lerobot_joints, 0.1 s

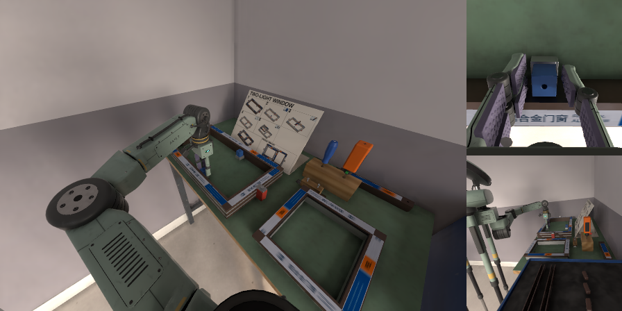R joints -81 98 82 91 -98 -97 19, 671 314 44, 0 0 -100, -50 -87 0, 38. Torso joints 613. Base. Camera 238 29 506, 75 27 -61, 33 -94 0
{"j1.pos": -81.4, "j2.pos": 98.3, "j3.pos": 82.3, "j4.pos": 91.0, "j5.pos": -98.5, "j6.pos": -97.4, "j7.pos": 19.0, "grip.pos": 32, "t1.pos": 613.1, "forward.pos": 0.0, "left.pos": 0.0, "turn_left.pos": 0.0}

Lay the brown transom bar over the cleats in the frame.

{"j1.pos": -81.3, "j2.pos": 98.7, "j3.pos": 81.8, "j4.pos": 90.6, "j5.pos": -98.9, "j6.pos": -98.0, "j7.pos": 19.1, "grip.pos": 32, "t1.pos": 613.3, "forward.pos": 0.0, "left.pos": 0.0, "turn_left.pos": 0.0}
